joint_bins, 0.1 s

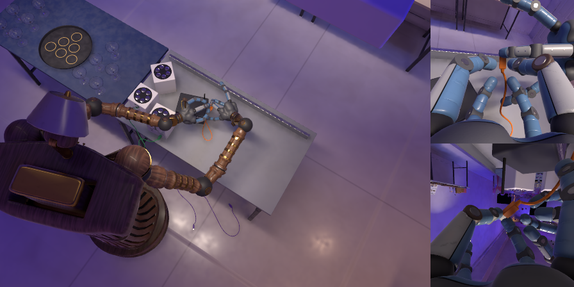R joints 83 39 -58 89 97 -81 -114, 687 -484 1038, 56 73 -38, -44 66 61, 2, tips 0 -11 178, 116 0 177, 0 10 177, -115 0 177. L joints -5 54 -88 90 -17 -52 -125, 642 -438 1032, 70 -67 -24, -10 -42 90, 34, tips 0 27 179, 27 0 179, 0 -27 179, -27 0 179. Torso joints 401. Base. Camera -277 -612 2877, 35 3 -93, 22 -97 5

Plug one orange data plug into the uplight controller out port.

128 128 128 128 128 128 128 0 128 128 128 128 128 128 128 128 128 128 128 128 126 123 130 121 111 137 137 45 128 128 128 128 128 128 128 128 128 128 128 128 128 128 128 128
